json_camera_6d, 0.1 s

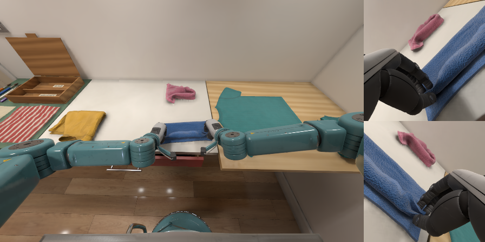R 124 61 581, -3 42 91, -11 -90 42, 9, tips 15 37 123, 21 61 125, 4 62 125. L -88 76 570, 2 42 91, -6 91 -42, 8, tips 16 -38 123, 21 -61 125, 4 -62 124. Base. Head 0 50. Camera 623, 0 -64 -77
{"right": {"position": [0.124, 0.061, 0.581], "rotation": [-0.994, 0.085, -0.071, -0.107, -0.903, 0.416], "gripper": 0.009, "thumb": [0.015, 0.037, 0.123], "index": [0.021, 0.061, 0.125], "middle": [0.004, 0.062, 0.125]}, "left": {"position": [-0.088, 0.076, 0.570], "rotation": [0.998, 0.046, -0.039, -0.059, 0.907, -0.416], "gripper": 0.008, "thumb": [0.016, -0.038, 0.123], "index": [0.021, -0.061, 0.125], "middle": [0.004, -0.062, 0.124]}, "base": [0.000, 0.000, 0.000], "head": [-0.001, 0.873]}

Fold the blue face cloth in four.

{"right": {"position": [0.124, 0.064, 0.578], "rotation": [-0.994, 0.089, -0.066, -0.109, -0.891, 0.440], "gripper": 0.035, "thumb": [0.015, 0.022, 0.124], "index": [0.021, 0.070, 0.125], "middle": [0.004, 0.070, 0.125]}, "left": {"position": [-0.088, 0.078, 0.566], "rotation": [0.998, 0.052, -0.046, -0.067, 0.896, -0.439], "gripper": 0.035, "thumb": [0.015, -0.022, 0.124], "index": [0.021, -0.071, 0.125], "middle": [0.004, -0.071, 0.125]}, "base": [0.000, 0.000, 0.000], "head": [-0.002, 0.873]}
